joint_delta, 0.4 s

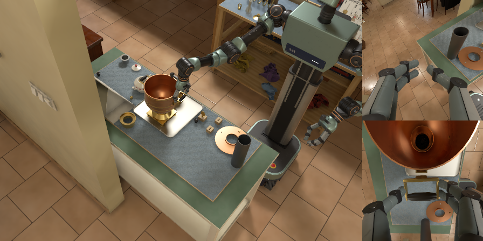R joints 58 17 49 5 -106 163, 653 -420 296, 1 -9 -100, -100 -6 0, 62, tips 0 -42 145, 12 37 146, -12 37 147. L joints 0 50 136 45 -70 89, 512 264 377, 72 -26 -65, -52 -82 -24, 15, tips 0 17 146, 12 -16 147, -12 -15 147. Torso joints 835. Base. Camera 1608 329 1664, -48 -37 -80, -64 76 4

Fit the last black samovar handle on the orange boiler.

R511505467497520529485t500525495i500478496m500478496 Lt500500500i500500500m500500500 B500500500
